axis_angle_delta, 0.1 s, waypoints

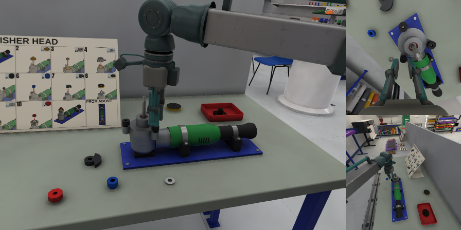R 738 -522 138, 0 0 -100, -46 -89 0, 23. Base. Camera 846 -4 403, -25 -86 -44, -97 25 7

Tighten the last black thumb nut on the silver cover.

position: 0.0 0.0 0.1; rotation: -0.01 0.01 1.00 34.5
base: -0.1 0.0 0.0
